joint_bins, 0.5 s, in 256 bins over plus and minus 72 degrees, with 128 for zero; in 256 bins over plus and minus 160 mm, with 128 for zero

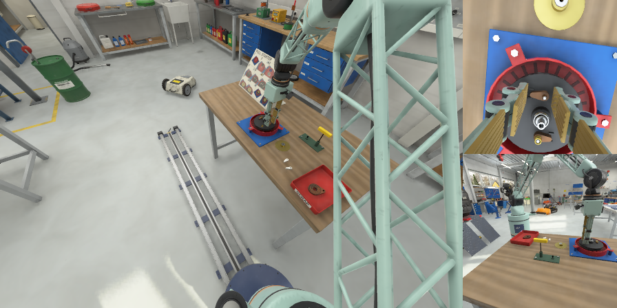R joints -31 49 82 0 49 -34, 805 469 78, 0 0 -100, -90 43 0, 40. Torso joints 153. Base. Camera 43 252 696, 52 34 -78, 55 -83 0

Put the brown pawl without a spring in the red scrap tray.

128 128 128 128 128 128 0 128 128 128 128
